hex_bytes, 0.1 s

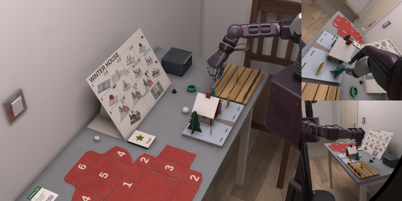R 223 1100 1488, -8 100 -5, -73 -9 -68, 6, tips 13 26 104, 13 52 105, 5 37 62, -8 34 55, -18 33 50. Base. Camera 1242, -3 63 78, 100 5 0

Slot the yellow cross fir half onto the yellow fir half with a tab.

7EC79E7BA7F67F48F0EB2800800800800800800800800800800800800800800800800800800
